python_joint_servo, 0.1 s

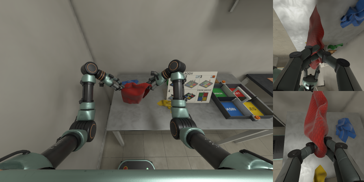R joints 36 -3 90 36 -111 18, 592 -85 1073, 14 58 -80, 99 -3 15, 0, tips 0 -7 147, 12 5 148, -12 5 148. L joints 34 3 93 46 -108 -154, 589 106 1079, 17 -64 -75, 99 13 11, 0, tips 0 6 145, 12 -5 148, -12 -6 145. Torso joints 792. Base. Head 0 49. Camera 133 0 1551, 66 0 -75, 0 -100 0
right.servo_j([0.632, -0.046, 1.570, 0.631, -1.937, 0.316])
right.gripper.move(0.000)
right.move_thumb(0.000, -0.007, 0.147)
right.move_index(0.012, 0.005, 0.148)
right.move_middle(-0.012, 0.005, 0.148)
left.servo_j([0.593, 0.058, 1.615, 0.801, -1.879, -2.692])
left.gripper.move(0.000)
left.move_thumb(0.000, 0.006, 0.145)
left.move_index(0.012, -0.005, 0.148)
left.move_middle(-0.012, -0.006, 0.145)
torso.move(0.792)
base.move(0.000, 0.000, 0.000)
head.move(0.000, 0.849)

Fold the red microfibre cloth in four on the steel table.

right.servo_j([0.634, -0.046, 1.588, 0.614, -1.943, 0.327])
right.move_thumb(0.000, 0.018, 0.132)
right.move_index(0.012, -0.014, 0.138)
right.move_middle(-0.012, -0.016, 0.137)
left.servo_j([0.600, 0.053, 1.598, 0.787, -1.878, -2.703])
left.move_thumb(0.000, -0.015, 0.134)
left.move_index(0.012, 0.015, 0.137)
left.move_middle(-0.012, 0.009, 0.138)
